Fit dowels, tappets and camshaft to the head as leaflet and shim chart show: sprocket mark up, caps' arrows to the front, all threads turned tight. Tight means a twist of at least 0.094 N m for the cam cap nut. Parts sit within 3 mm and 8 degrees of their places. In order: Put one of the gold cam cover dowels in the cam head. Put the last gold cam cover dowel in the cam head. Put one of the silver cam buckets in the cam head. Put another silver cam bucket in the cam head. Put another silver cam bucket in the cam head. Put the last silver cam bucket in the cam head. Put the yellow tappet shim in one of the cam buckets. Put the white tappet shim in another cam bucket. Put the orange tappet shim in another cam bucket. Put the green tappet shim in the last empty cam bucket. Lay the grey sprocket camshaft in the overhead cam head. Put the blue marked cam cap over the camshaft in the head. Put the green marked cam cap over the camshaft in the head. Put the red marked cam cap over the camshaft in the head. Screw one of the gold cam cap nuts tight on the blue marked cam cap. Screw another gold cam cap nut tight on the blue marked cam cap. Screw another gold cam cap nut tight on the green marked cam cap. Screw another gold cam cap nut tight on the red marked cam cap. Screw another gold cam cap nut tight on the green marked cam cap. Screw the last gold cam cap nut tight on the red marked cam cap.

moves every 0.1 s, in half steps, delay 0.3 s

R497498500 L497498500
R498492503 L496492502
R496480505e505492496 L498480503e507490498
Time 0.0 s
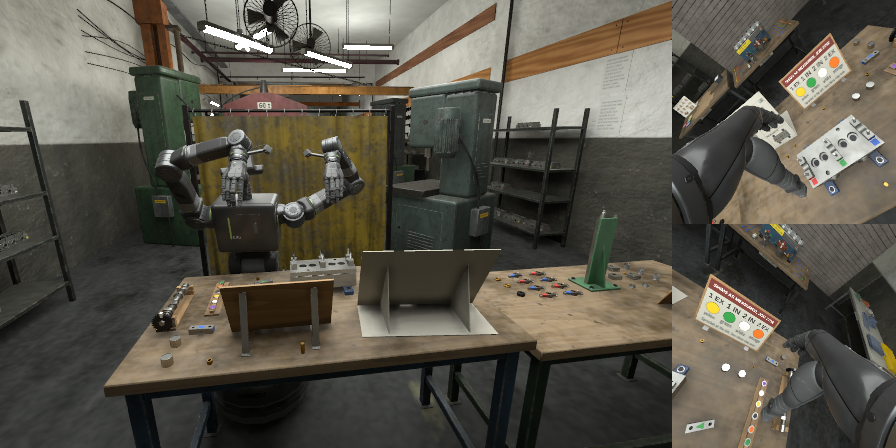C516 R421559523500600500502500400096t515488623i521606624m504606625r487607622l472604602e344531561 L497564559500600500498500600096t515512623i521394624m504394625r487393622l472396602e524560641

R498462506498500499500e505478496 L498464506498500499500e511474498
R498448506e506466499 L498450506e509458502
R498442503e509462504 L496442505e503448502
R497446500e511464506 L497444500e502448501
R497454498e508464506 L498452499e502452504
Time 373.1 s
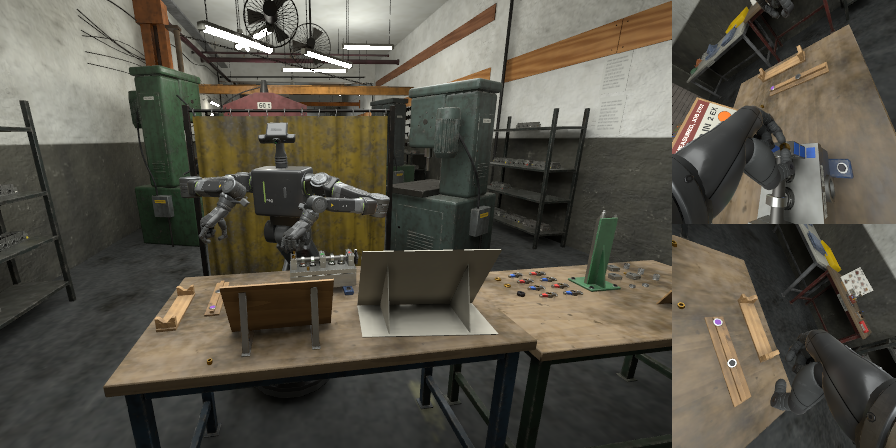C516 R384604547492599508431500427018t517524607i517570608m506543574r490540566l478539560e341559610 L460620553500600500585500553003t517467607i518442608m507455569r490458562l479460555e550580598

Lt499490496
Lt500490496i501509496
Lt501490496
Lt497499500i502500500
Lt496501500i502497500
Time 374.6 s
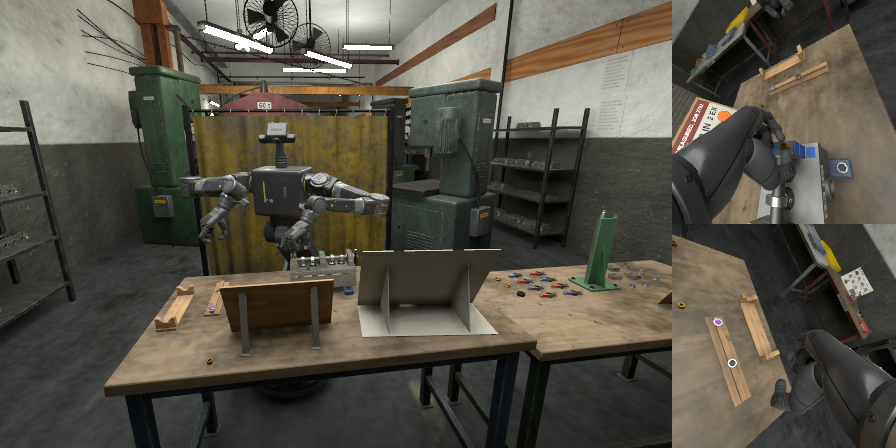C516 R384604547492599508431500427018t517524607i517570608m506543574r490540566l478539560e341559610 L460620553500600500585500553006t519468606i518439608m507455569r490458562l479460555e550580598

Lt498491496
L499500502i502509496
Lt499491496
Lt499491496
Lt499490496i501508496
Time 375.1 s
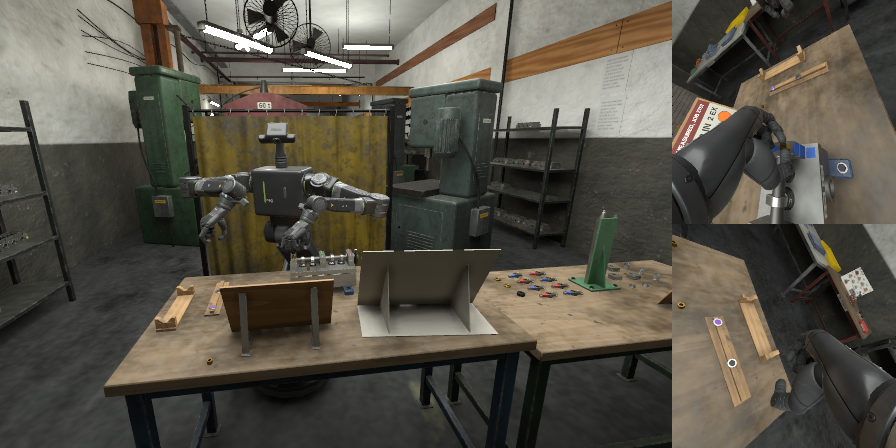C516 R384604547492599508431500427018t517524607i517570608m506543574r490540566l478539560e341559610 L460620553500600500585500553002t516466606i520442608m507455569r490458562l479460555e550580598

Li501509496
Lt500490496
Lt497498500i501501500
Lt496501500i502498500
Lt496501500i503496500
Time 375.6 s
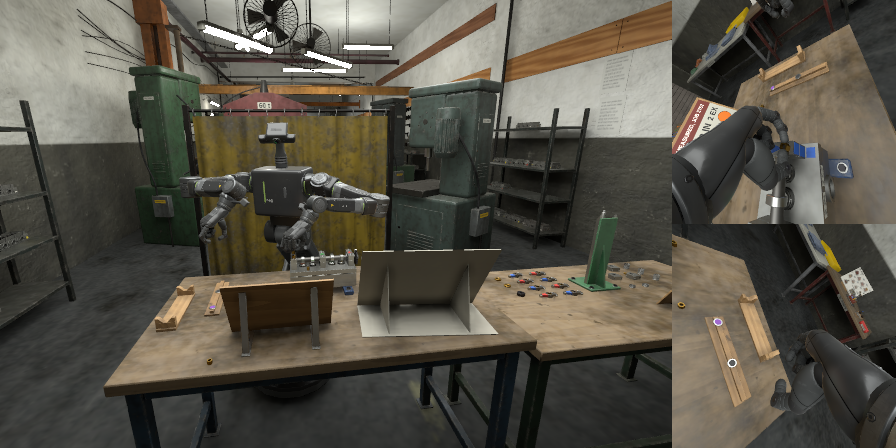C516 R384604547492599508431500427018t517524607i517570608m506543574r490540566l478539560e341559610 L460620553500600500585500553000t512465606i525445608m507455569r490458562l479460555e551580599

Lt500502500i501496500
Lt505502500i496495500
Lt510503500i492496500
Lt510502500i491497500
Lt507500499i495501499
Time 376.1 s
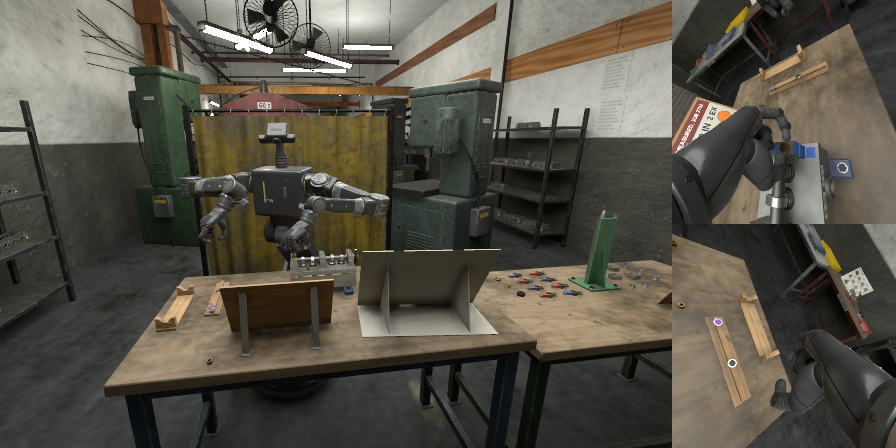C516 R384605547492599508431500427018t517524607i517570608m506543574r490540566l478539560e341559610 L460620553500600500585500553003t508466606i528441608m507455569r490458562l479460555e550580598

Lt503496498i499506498
Lt500492497i501510497
Lt500491497i501510497
Lt498491497
hold
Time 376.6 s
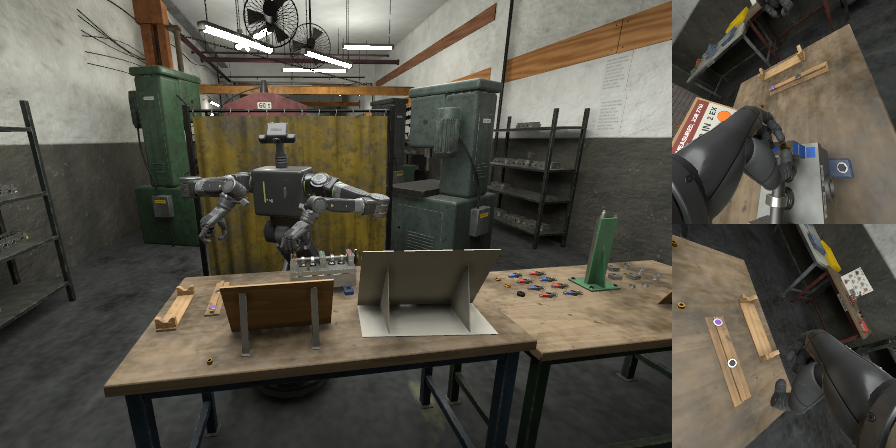C516 R384604547492599508431500427018t517524607i517570608m506543574r490540566l478539560e341559610 L460620553500600500585500553004t520467606i519441607m507455569r490458562l479460555e551580599

Lt497491496i502509496
Lt498491496i503509496
Lt497490496
Li502509496
Lt499490496
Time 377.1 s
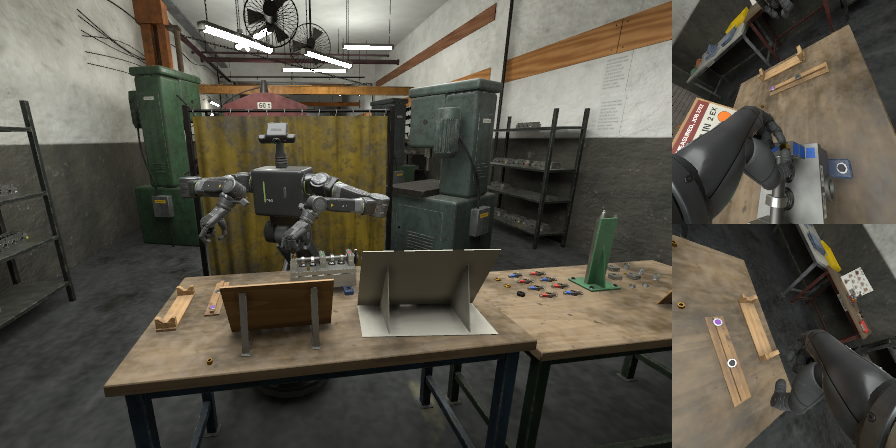C516 R384604547492599508431500427018t517524607i517570608m506543574r490540566l478539560e341559610 L460620553500600500585500553003t517467607i519442608m507455569r490458562l479460555e550580598

Lt500490496
Li499508496
Lt497499500i504500500
Lt496501499i505497500
Li503496500
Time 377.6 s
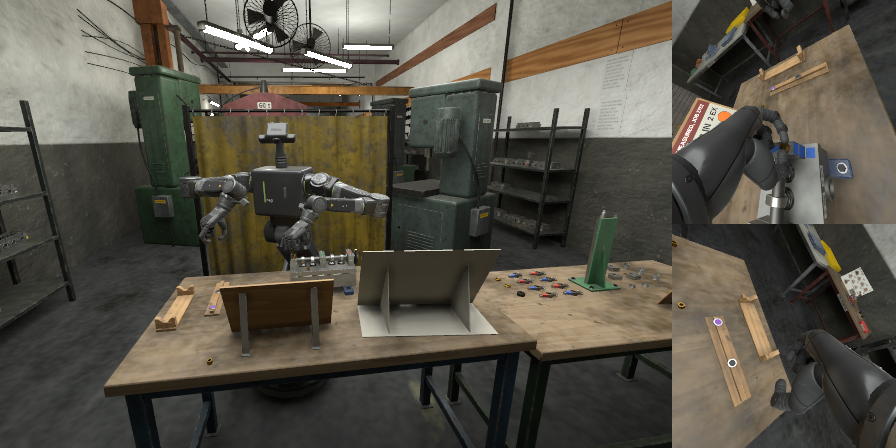C516 R384604547492599508431500427018t517524607i517570608m506543574r490540566l478539560e341559610 L460620553500600500585500553000t512465607i524444608m507455569r490458562l479460555e551580599

Lt502502500i498495500
Lt508503500i493496500
Lt510503500i490497500
Lt508501500i493499500
Lt504497499i497504499
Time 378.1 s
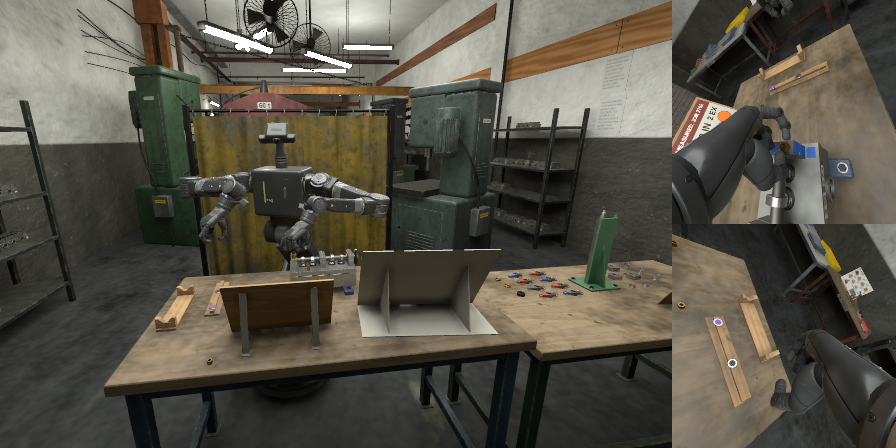C516 R384605547492599508431500427018t517524607i517570608m506543574r490540566l478539560e341559610 L460620553500600500585500553004t510466606i526440608m507455569r490458562l479460555e550580598

Lt501493498i500508498
Lt500491497i501510497
Lt499492497i502509497
hold
Lt498491496
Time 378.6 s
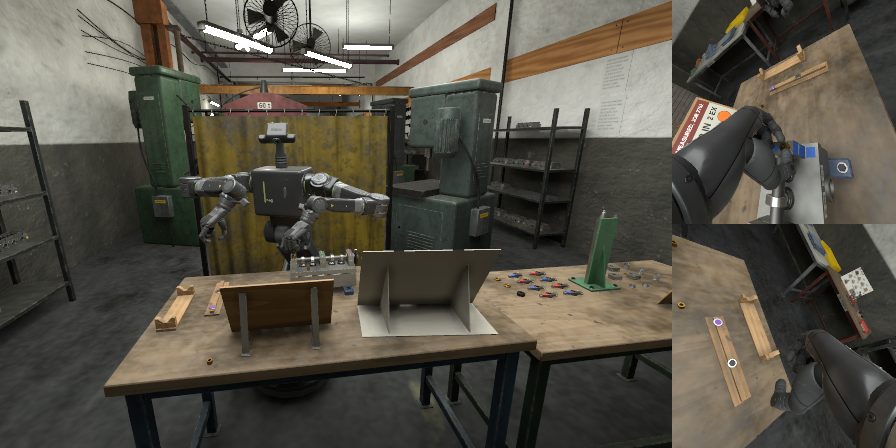C516 R384604547492599508431500427018t517524607i517570608m506543574r490540566l478539560e341559610 L460620553500600500585500553004t519467606i518441608m507455569r490458562l479460555e551580599

Lt498491496
Lt498490496i502509496
Lt498490496
Lt499489496i502509496
Lt500490496i501509496
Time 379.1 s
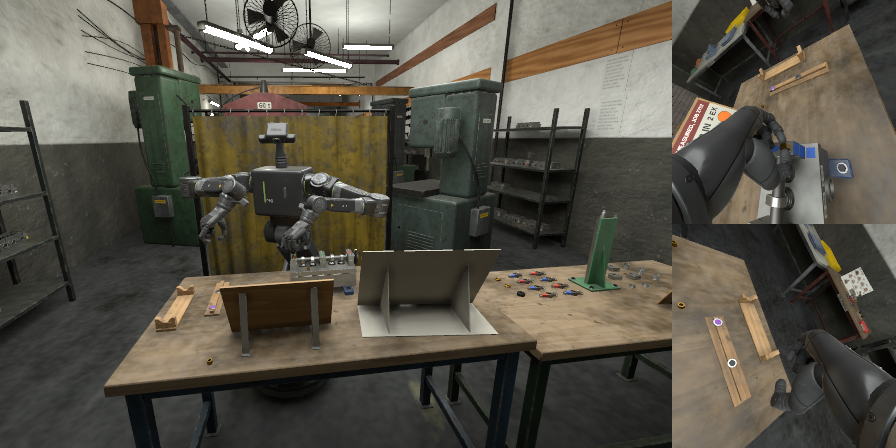C516 R384604547492599508431500427018t517524607i517570608m506543574r490540566l478539560e341559610 L460620553500600500585500553003t516466607i520442609m507455569r490458562l479460555e550580598

Lt501490496
Lt498499499i502500499
Lt496501499i502497499
Li503496500
Lt500502500i500496500
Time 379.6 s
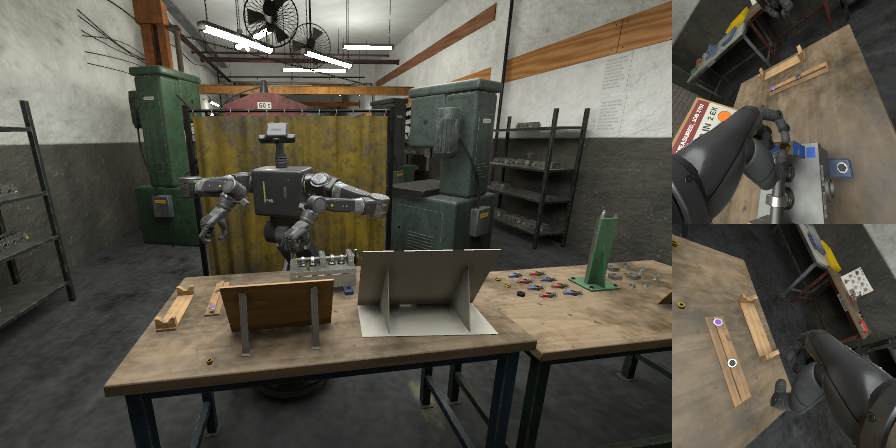C516 R384604547492599508431500427018t517524607i517570608m506543574r490540566l478539560e341559610 L460620553500600500585500553000t511464607i526445608m507455569r490458562l479460555e551580599

Lt506503500i495496500
Lt510503500i491496500
Lt510502500i492498500
Lt506499500i496502500
Lt502495499i499507499
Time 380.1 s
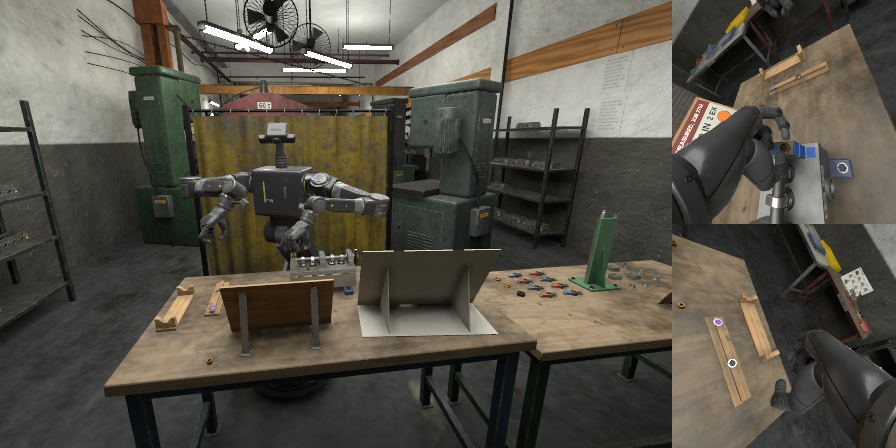C516 R384605547492599508431500427018t517524607i517570608m506543574r490540566l478539560e341559610 L460620553500600500585500553005t512467606i525439608m507455569r490458562l479460555e550580598

Lt500491497i501510497
Lt498491497i501509497
hold
hold
Lt498491496i502509495
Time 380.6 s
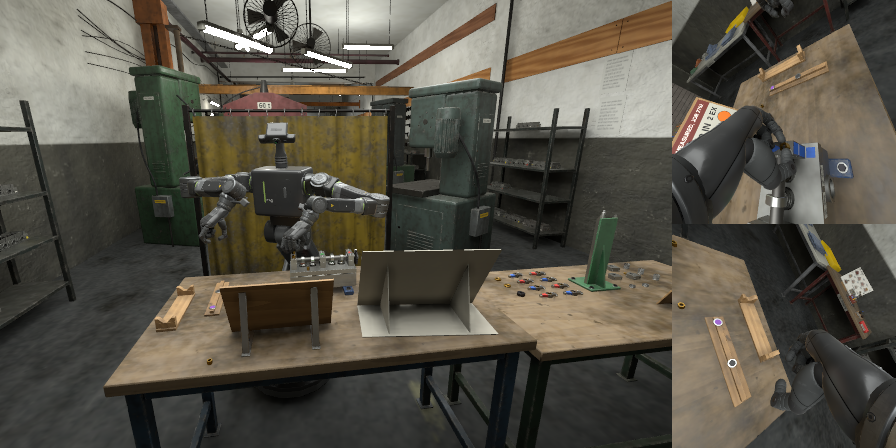C516 R384604547492599508431500427018t517524607i517570608m506543574r490540566l478539560e341559610 L460620553500600500585500553004t519467606i519442608m507455569r490458562l479460555e550580599

Lt498491496i503509495
Lt497490496
Lt498490496i502509496
Lt499490496i501509496
Lt500490496
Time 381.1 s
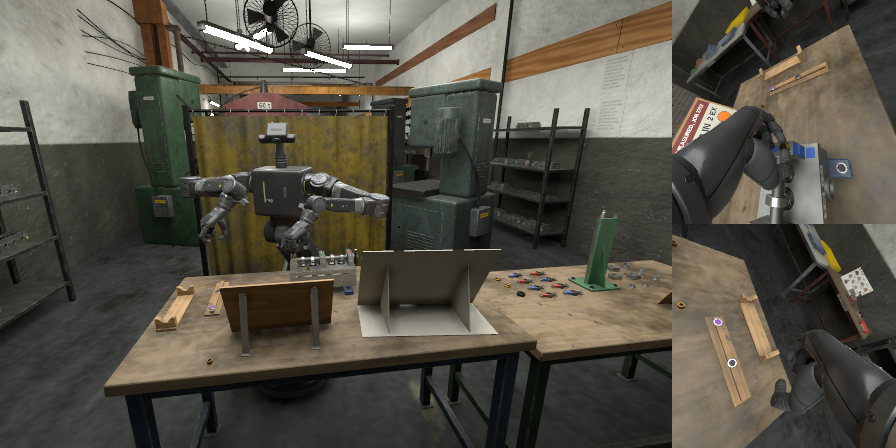C516 R384604547492599508431500427018t517524607i517570608m506543574r490540566l478539560e341559610 L460620553500600500585500553002t515466607i521442608m507455569r490458562l479460555e550580599

Lt497498500i502502500
L499500502t496500500i503499500
Lt496501499i504497499
Lt499502499i502496499
Lt504502499i497496500
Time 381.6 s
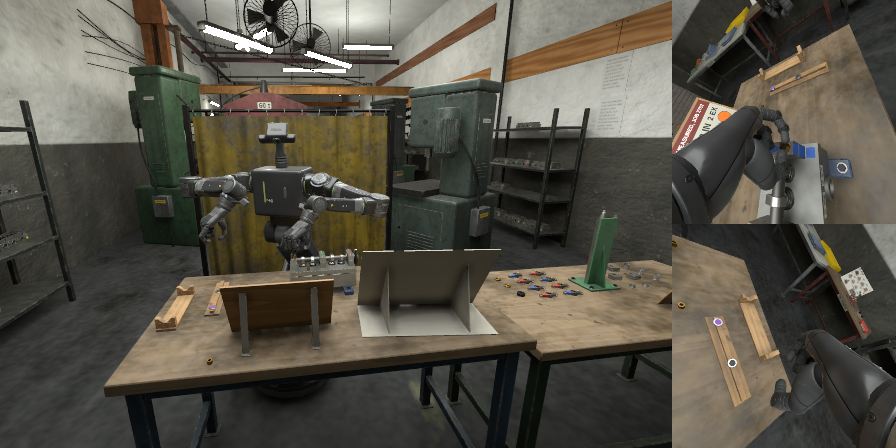C516 R384604547492599508431500427018t517524607i517570608m506543574r490540566l478539560e341559610 L460620553500600500585500553000t511465607i525445608m507455569r490458562l479460555e551580599

Lt508503500i492496500
Lt510502500i490497500
Li494500500
Lt504497499i498505499
Lt501493498i501509498
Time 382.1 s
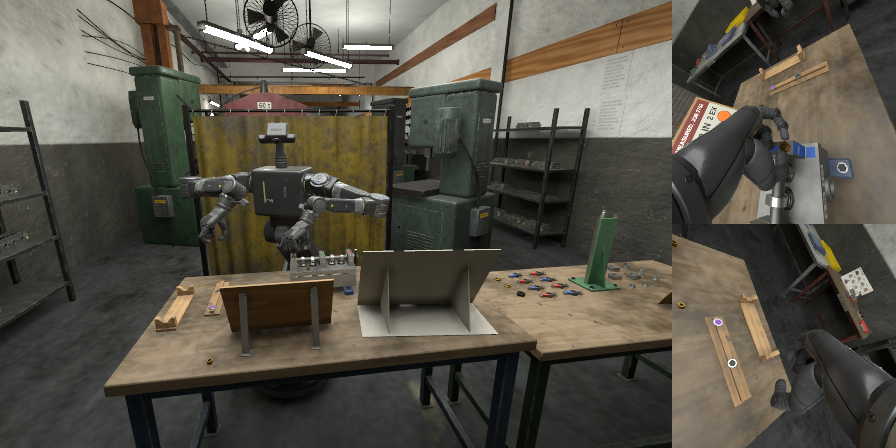C516 R384605547492599508431500427018t517524607i517570608m506543574r490540566l478539560e341559610 L460620553500600500585500553006t514468606i522438608m507455569r490458562l479460555e551580599

Lt501490497i502510497
Lt499492498
Lt498492497
Lt497491496
Li502509495
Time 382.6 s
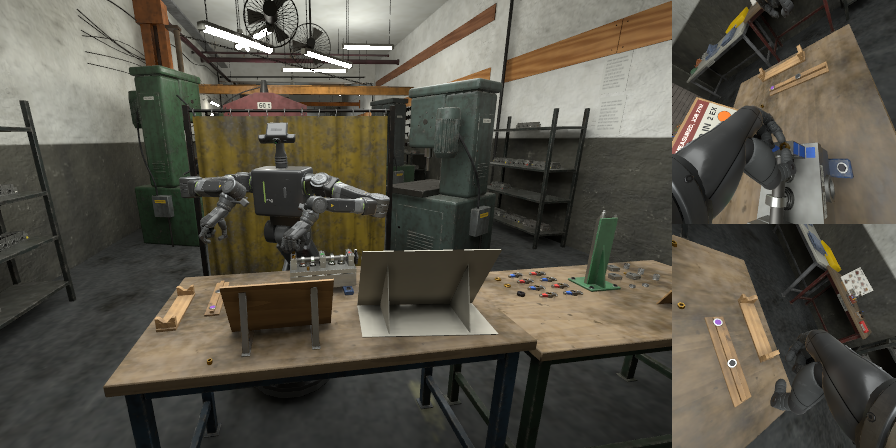C516 R384604547492599508431500427018t517524607i517570608m506543574r490540566l478539560e341559610 L460620553500600500585500553003t519467606i519442608m507455569r490458562l479460555e551580599

Lt497491496
Lt497490496i502510495
hold
Lt498490497i500509496
hold
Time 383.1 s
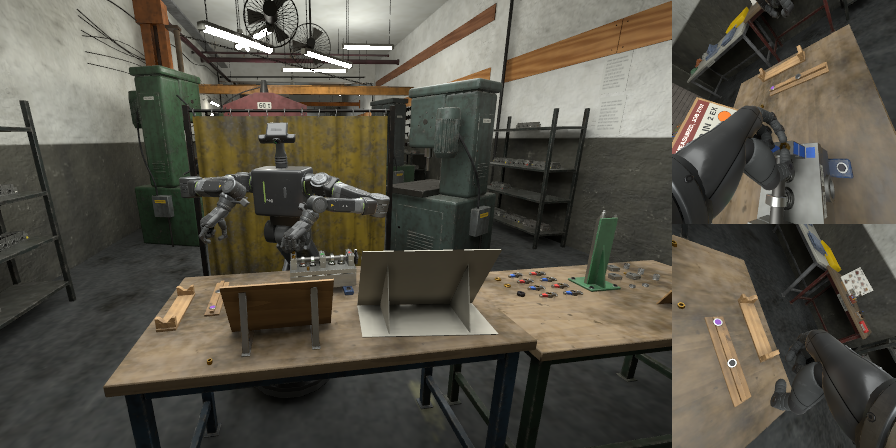C516 R384604547492599508431500427018t517524607i517570608m506543574r490540566l478539560e341559610 L460620554500600500585500553002t516466606i522442609m507455569r490458562l479460555e551580599

Lt495499500i503500500
Lt494501499i504497499
Li503496500
Lt501502499i499495500
Lt507503500i494496500
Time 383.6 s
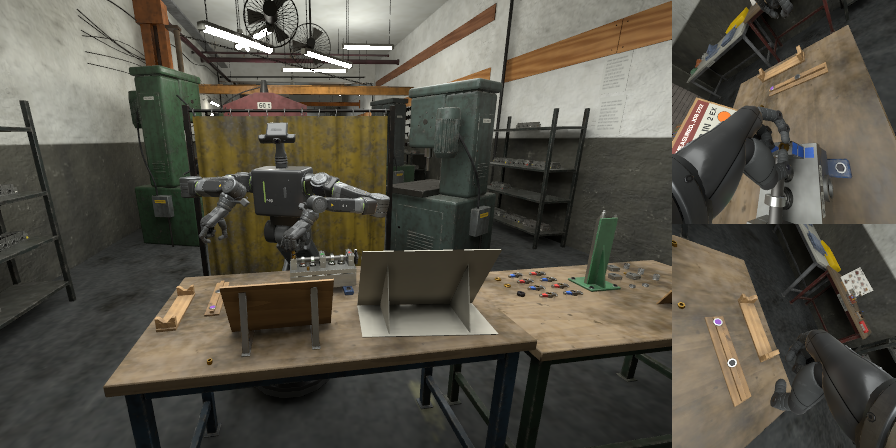C516 R384604547492599508431500427018t517524607i517570608m506543574r490540566l478539560e341559610 L460620554500600500585500553000t512465607i525445608m507455569r490458562l479460555e551580599

Lt510503500i491497500
Lt509501500i493499500
Lt505498499i496502499
Lt502494498i500507498
Lt500491497i501510497
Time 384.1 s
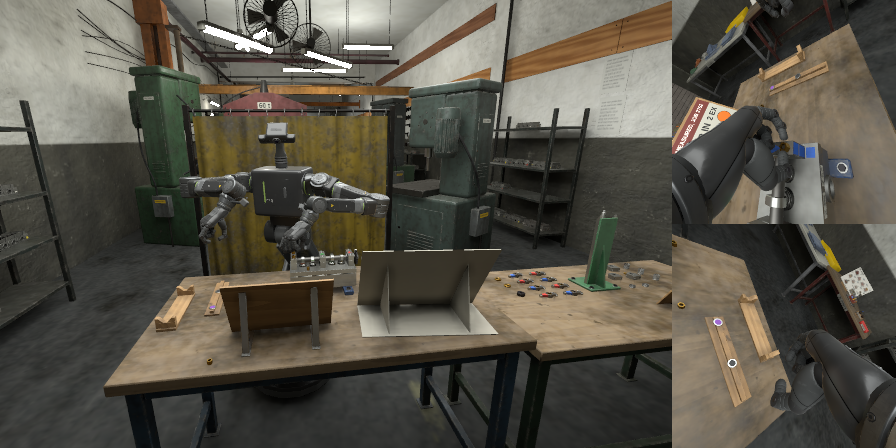C516 R384604547492599508431500427018t517524607i517570608m506543574r490540566l478539560e341559610 L460620553500600500585500553007t516469606i521438608m507455569r490458562l479460555e551580599

Lt498492497i501509497
hold
Lt498491497i502509496
Lt498491496
Lt497490496i503509496
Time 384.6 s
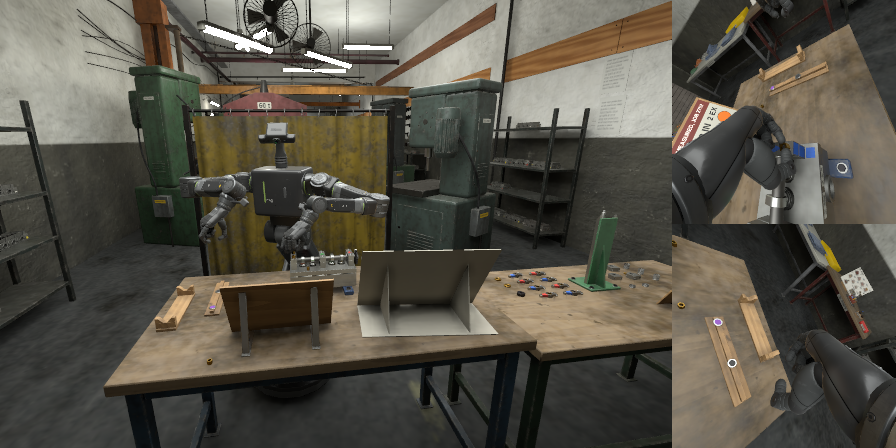C516 R384604547492599508431500427018t517524607i517570608m506543574r490540566l478539560e341559610 L460620553500600500585500553003t518467606i518442608m507455569r490458562l479460555e551580599

Lt497490496
Lt497489496
Lt497489496i501510495
hold
Lt495498499i503501499
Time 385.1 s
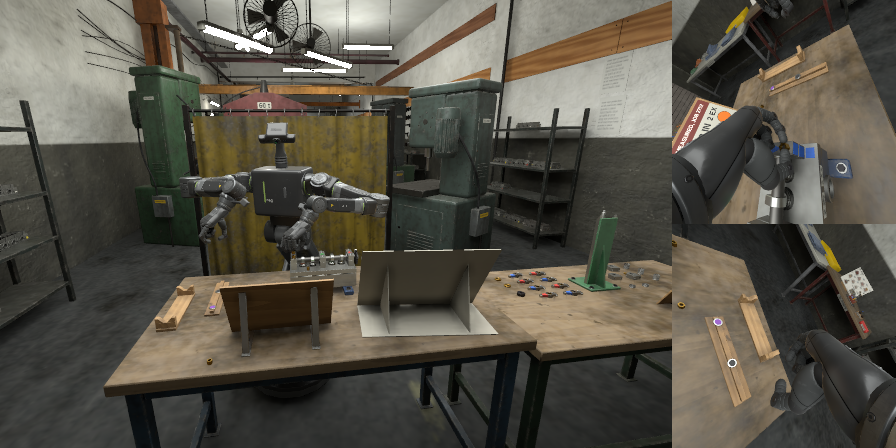C516 R384604547492599508431500427018t517524607i517570608m506543574r490540566l478539560e341559610 L460620554500600500585500553002t515466607i522443609m507455569r490458562l479460555e551580599

Lt494501499i503497500
Lt494501499i503496500
Lt499502499i501496500
Lt504502500i496496500
Lt509503500i492496500
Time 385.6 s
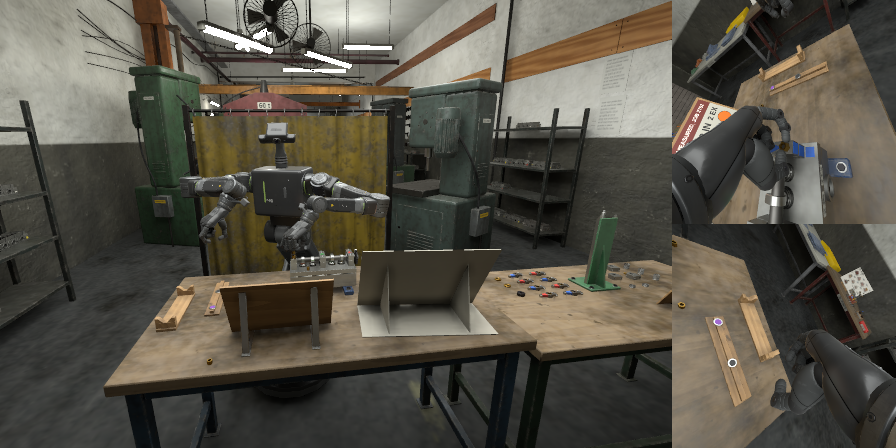C516 R384605547492599508431500427018t517524607i517570608m506543574r490540566l478539560e341559610 L460620553500600500585500553001t508465606i528443608m507455569r490458562l479460555e551580599

Lt510502500i491497500
Lt507500500i494500500
Lt503496499i498506499
Lt501492498i501510498
Lt500491497i502510497
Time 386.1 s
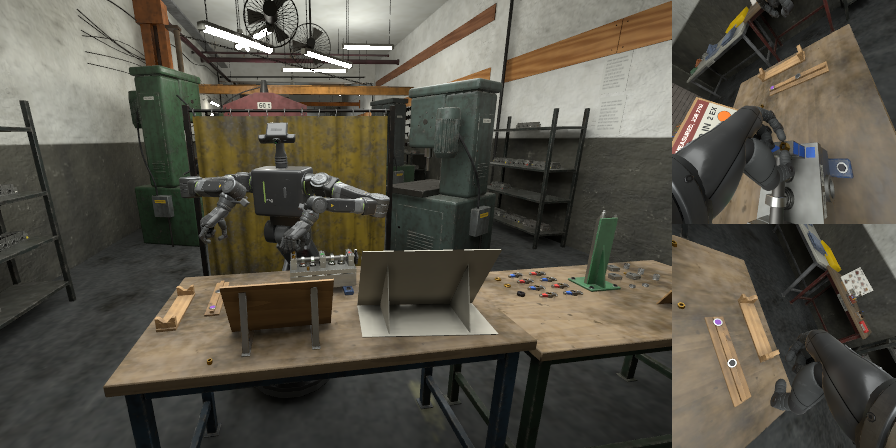C516 R384604547492599508431500427018t517524607i517570608m506543574r490540566l478539560e341559610 L460620553500600500585500553007t518468606i519438608m507455569r490458562l479460555e551580599

Lt498492497
L499498502t498491497
Lt498491496
Lt497491496i502509495
Lt497490496i503509495
Lt497490496i503510495
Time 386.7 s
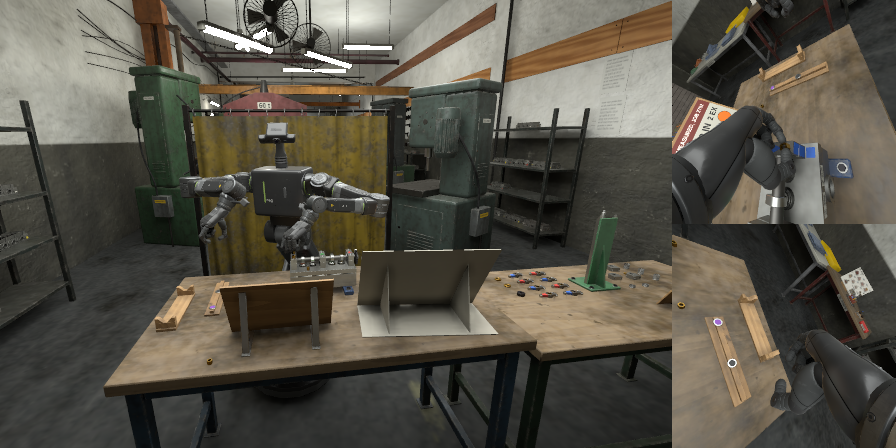C516 R384604547492599508431500427018t517524607i517570608m506543574r490540566l478539560e341559610 L460620553500600500585500553003t518466607i519441609m507455569r490458562l479460555e551580599

Lt497489496
hold
Lt498490496
Lt494500499i502499500
Lt493501499i504496500
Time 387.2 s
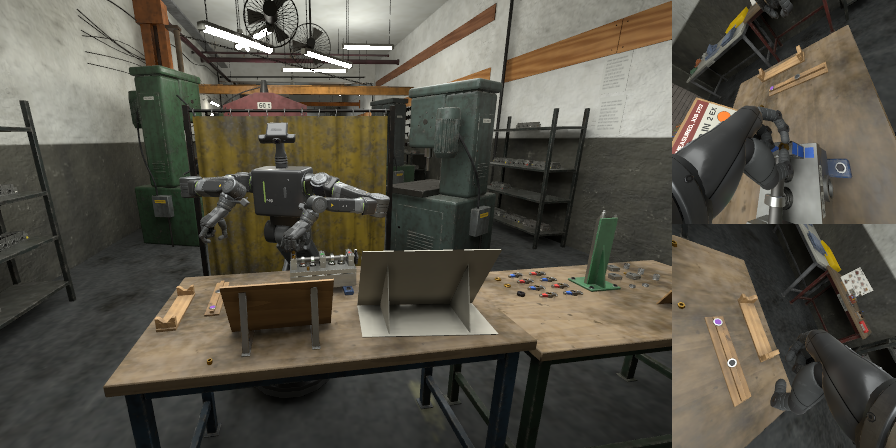C516 R384604547492599508431500427018t517524607i517570608m506543574r490540566l478539560e341559610 L460620554500600500585500553000t515465607i525445608m507455569r490458562l479460555e551580599

Li503496500
L497498500t501502499i498495500
Lt507503499i493496500
Lt510503500i490497500
L499496504t508501500i493499500
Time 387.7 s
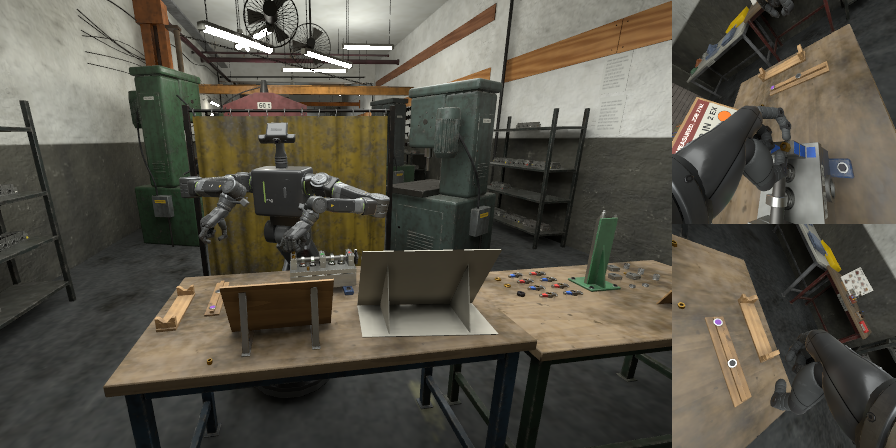C516 R384605547492599508431500427018t517524607i517570608m506543574r490540566l478539560e341559610 L460620553500600500585500553002t508465606i528442608m507455569r490458562l479460555e551580599

Lt505498500i497503500
Lt502494498i501508498
Lt501491498i502511497
Lt499492498
Lt498491497
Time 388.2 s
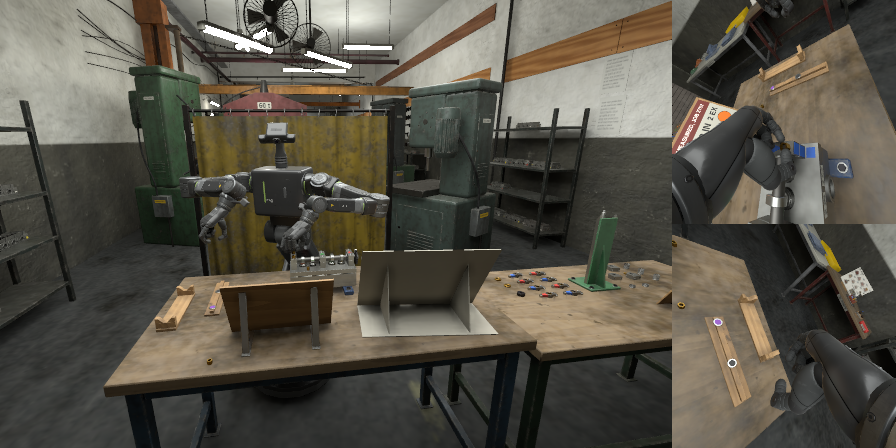C516 R384604547492599508431500427018t517524607i517570608m506543574r490540566l478539560e341559610 L460620553500600500585500553004t519467605i518441608m507455569r490458562l479460555e551580599

hold
Lt497491496i502509495
hold
Lt497490496i503510496
Lt497490496
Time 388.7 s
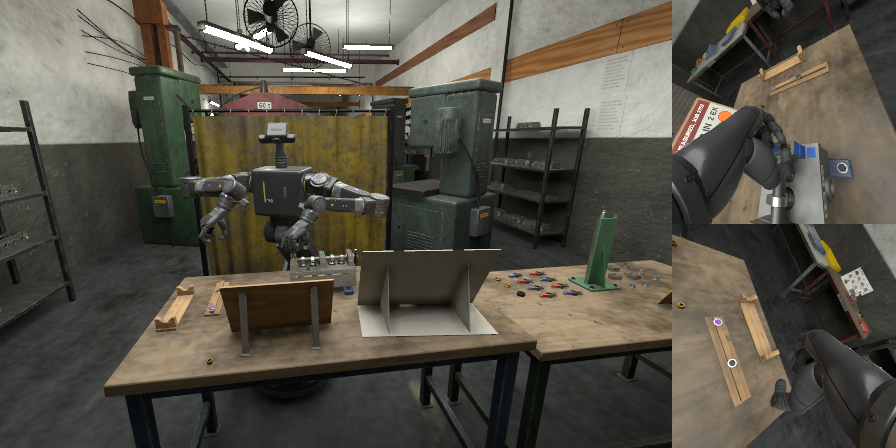C516 R384604547492599508431500427018t517524607i517570608m506543574r490540566l478539560e341559610 L460620553500600500585500553003t518466607i519442609m507455569r490458562l479460555e551580599

Lt497489496i501510495
hold
Lt495498499i502500499
Lt493501499i503497500
Li503496500
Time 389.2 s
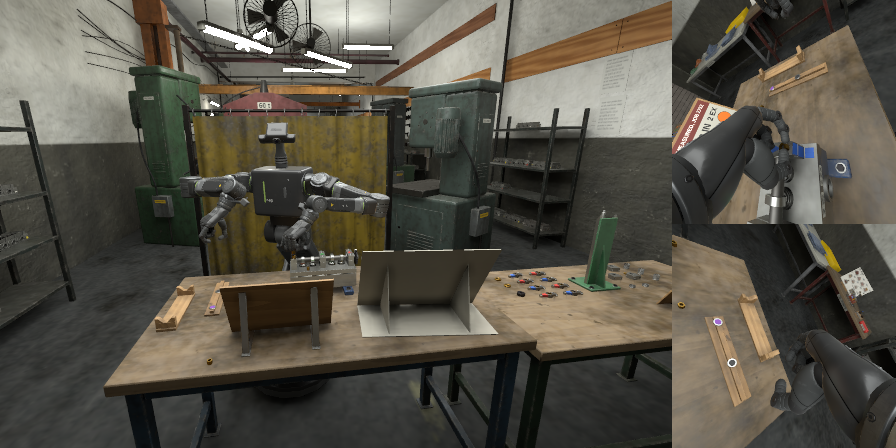C516 R384604547492599508431500427018t517524607i517570608m506543574r490540566l478539560e341559610 L460620554500600500585500553000t514465607i525446608m507455569r490458562l479460555e551580599

L497498500t500502499i500495500
L498496503t506503500i495495500
Lt510503500i491496500
Lt510502500i492498500
Lt506499499i496502499
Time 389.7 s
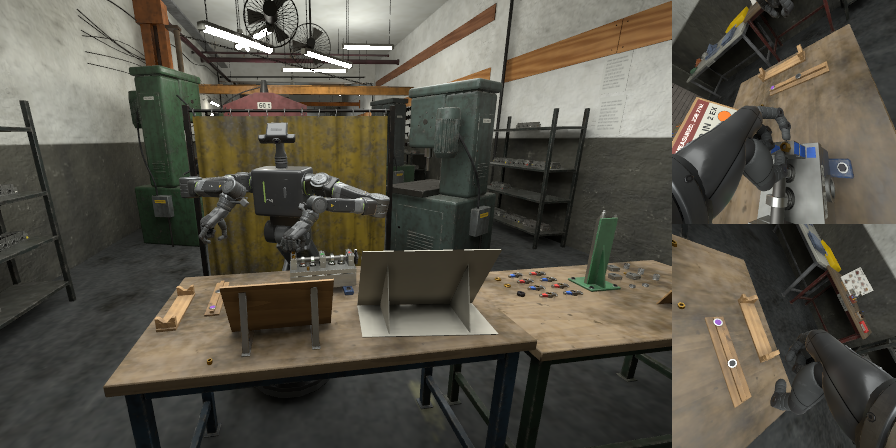C516 R384605547492599508431500427018t517524607i517570608m506543574r490540566l478539560e341559610 L460620553500600500585500553004t510466606i526440608m507455569r490458562l479460555e550580598

Lt502495498i499507498
Lt500492498i501510498
Lt498491498i501509498
Li502508497
Lt498491496i502508496
